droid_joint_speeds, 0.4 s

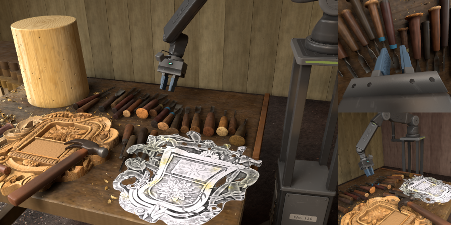R joints 22 76 63 42 51 49, 505 -136 99, 18 49 -85, 97 -21 8, 24. Camera 244 1000 614, 20 -86 -47, -98 -20 -4

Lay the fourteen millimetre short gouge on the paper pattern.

[-0.01, 0.18, -0.35, -0.20, 0.07, 0.19, 0.75]
